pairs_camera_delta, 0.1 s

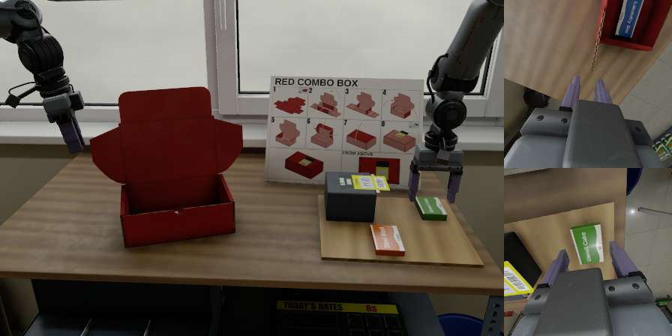R 425 65 1096, 1 92 40, 100 3 -9, 79. L -400 -54 1053, 18 88 44, 23 40 -89, 30. Base. Camera 561, -1 -91 -41

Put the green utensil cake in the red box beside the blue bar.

R: position x=+0 y=+18 z=+8 rotation rx=+0.0 ry=+0.3 rz=+0.1 | L: position x=+0 y=+0 z=+0
